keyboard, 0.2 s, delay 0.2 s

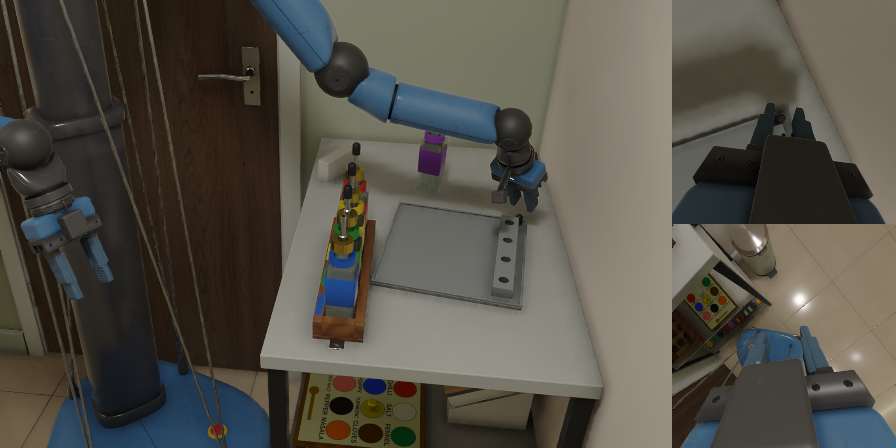R -360 678 875, 34 91 -26, -60 0 -80, 45. L 396 746 1258, 33 87 36, 74 0 -68, 28. Base. Camera 807, 1 54 84, 100 -2 0

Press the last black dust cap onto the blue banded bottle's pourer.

L> f10
